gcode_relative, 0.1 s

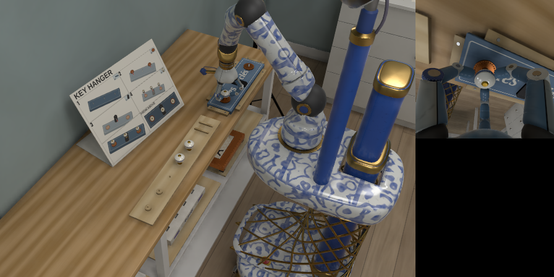R 430 -171 43, 1 -1 -100, -12 -99 0, 39, tips 0 -28 132, 23 14 132, -24 14 132. Base. Camera -153 1157 1265, 31 -63 -71, -89 -45 1

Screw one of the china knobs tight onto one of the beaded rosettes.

G91 G1 X0.1 Y0.3 Z0.3 A0.0 B0.0 C12.5 S38.7
